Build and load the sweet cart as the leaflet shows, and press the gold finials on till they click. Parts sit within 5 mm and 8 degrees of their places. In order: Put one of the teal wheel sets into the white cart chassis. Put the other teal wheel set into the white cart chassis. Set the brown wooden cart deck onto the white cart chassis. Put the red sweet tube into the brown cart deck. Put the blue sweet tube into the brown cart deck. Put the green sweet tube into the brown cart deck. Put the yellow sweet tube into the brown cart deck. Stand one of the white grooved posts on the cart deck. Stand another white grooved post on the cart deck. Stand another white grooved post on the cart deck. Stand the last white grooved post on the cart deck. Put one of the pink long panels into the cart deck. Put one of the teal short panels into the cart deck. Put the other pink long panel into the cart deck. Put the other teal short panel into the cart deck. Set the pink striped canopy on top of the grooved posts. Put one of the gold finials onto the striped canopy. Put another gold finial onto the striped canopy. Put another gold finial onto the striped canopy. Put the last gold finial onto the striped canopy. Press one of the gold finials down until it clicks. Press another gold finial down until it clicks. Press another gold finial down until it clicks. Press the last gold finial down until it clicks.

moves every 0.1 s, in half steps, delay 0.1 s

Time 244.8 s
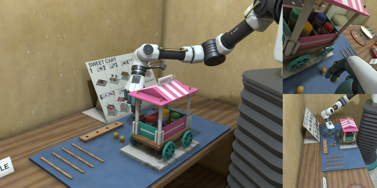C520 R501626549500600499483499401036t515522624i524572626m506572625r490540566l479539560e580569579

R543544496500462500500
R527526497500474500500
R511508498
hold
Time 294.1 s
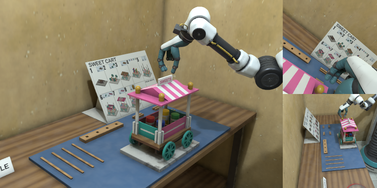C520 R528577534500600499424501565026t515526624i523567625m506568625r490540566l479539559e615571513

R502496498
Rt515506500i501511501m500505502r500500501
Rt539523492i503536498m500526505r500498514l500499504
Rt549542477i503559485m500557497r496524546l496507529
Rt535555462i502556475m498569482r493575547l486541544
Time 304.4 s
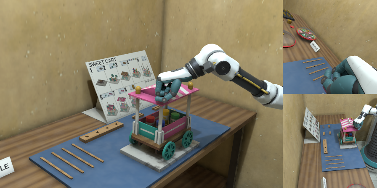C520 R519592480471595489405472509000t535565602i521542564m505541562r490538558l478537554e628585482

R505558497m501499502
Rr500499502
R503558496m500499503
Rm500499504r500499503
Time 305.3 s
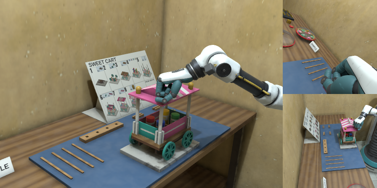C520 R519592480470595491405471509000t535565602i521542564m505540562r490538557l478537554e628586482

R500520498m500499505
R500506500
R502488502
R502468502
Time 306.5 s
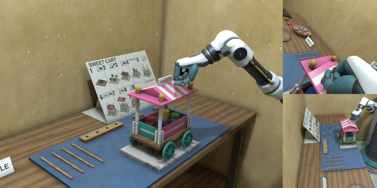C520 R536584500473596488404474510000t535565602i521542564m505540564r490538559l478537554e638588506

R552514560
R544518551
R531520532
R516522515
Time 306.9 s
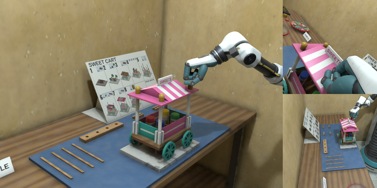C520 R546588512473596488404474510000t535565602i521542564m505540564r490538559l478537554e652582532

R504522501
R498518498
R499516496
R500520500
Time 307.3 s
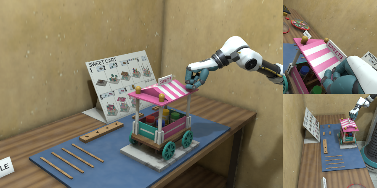C520 R547591513473596488404474509000t535565602i521542564m505540564r490538559l478537554e656580536

R502526502
R502534502
R502542502
R502550502r500499501
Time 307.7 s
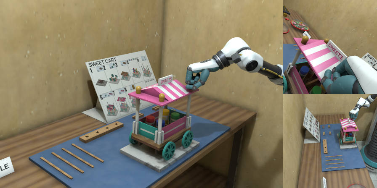C520 R547592513471595490404472509000t535565602i521542564m505541563r490538558l478537554e657581535

R502552502
hold
Rr500499502
Rm500499503
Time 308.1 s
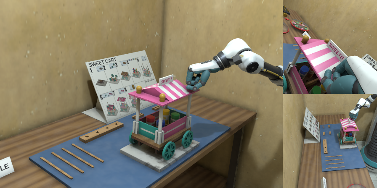C520 R548592513470595491405471508000t535565602i521542564m505541562r490538557l478537554e657582534

Rr499499503
hold
Rm500498504
R500548502r500499503
R500536502
R500522502m500499504
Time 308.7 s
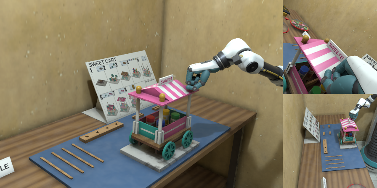C520 R547592513470595491405471508000t535565602i521542564m505540563r490538558l478537554e657582534

R498506502
R498490500
R500464498494506497500
R506436499498512500500
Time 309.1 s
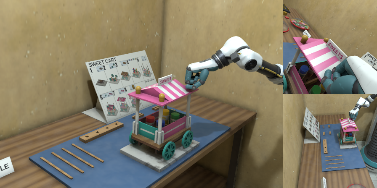C520 R547591513473596489404474509000t535565602i521542564m505539566r490537560l478537554e656580536

R514408503500522500500m500501498r500500499
R523396510500532500500r500501499
R528390515500538500500m500501498r500501499
R529392518500538500500r500501499
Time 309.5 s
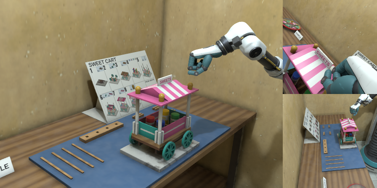C520 R549576515472596492406475523000t535565602i521542564m505540565r490537560l478537554e651577539

R527404517500534500500
R522422512500528500500
R515452507500518498500
hold
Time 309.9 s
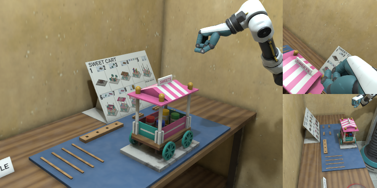C520 R555558519470595498414474544000t535565602i521542564m505540564r490538559l478537554e640575536

hold
hold
hold
hold
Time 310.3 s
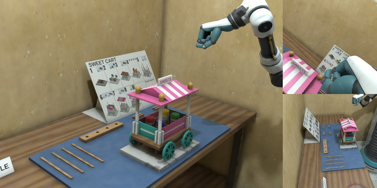C520 R556556519471596499415475546000t535565602i521542564m505540564r490538559l478537554e638575534

hold
R497498493
hold
R497498493
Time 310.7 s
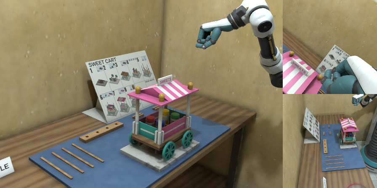C520 R555556519471596499415475546000t535565602i521542564m505540564r490538559l478537554e637575534

R499498496
hold
hold
Rt500499501i500498502
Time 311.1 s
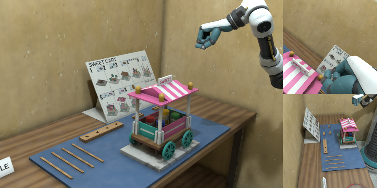C520 R555556519471596499415475546000t535565602i521542564m505540564r490538559l478537554e637576532

Rt499490509i499493521m500498510
Rt494464522i500508549m500508537r500500502l500500501
Rt487445522i503546558m500536555r500501504
Rt487447512i505564539m504558546r500502506l501501504
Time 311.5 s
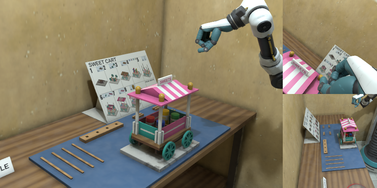C520 R555556519471596499415475546000t533542620i520540602m503541591r490538560l478537555e637576533

Rt488459500i503547511m503555522l501501503
Rt491476496i500525497m499527505r500501503
Ri499511497m499515500l500501501
hold
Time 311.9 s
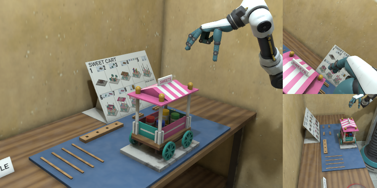C520 R555556519471596499415475546094t517491624i524601626m507600626r490540565l479538558e637576533

Rt499498499i500503499l500501501
hold
hold
hold
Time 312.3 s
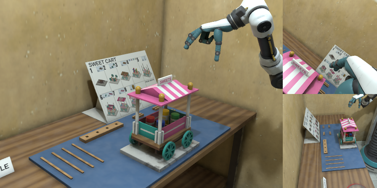C520 R555556519471596499415475546096t515488623i524606624m507607626r490540566l478539559e637576533

hold
hold
hold
hold
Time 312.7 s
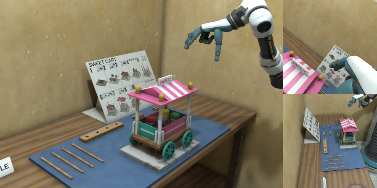C520 R555556519471596499415475546096t515488623i524606624m507607626r490540566l478539559e637576533

hold
hold
hold
hold
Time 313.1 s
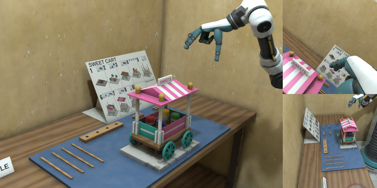C520 R555556519471596499415475546096t515488623i524606624m507607626r490540566l478539559e637576533

done
